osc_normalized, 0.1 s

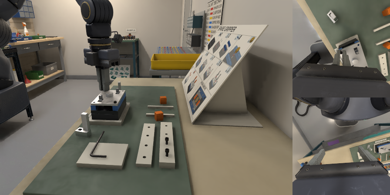R 273 -121 320, 0 0 -100, 0 100 0, 110. L 383 300 83, 0 0 -100, 95 -30 0, 7. Base. Camera 693 -208 266, -29 89 -36, 95 31 -1

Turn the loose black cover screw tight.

[0.000, 0.000, 0.000, 0.000, 0.000, 0.000, -1.00, 0.000, 0.000, 0.000, 0.001, 0.003, -0.348, 1.00, 0.000, 0.000, 0.000]
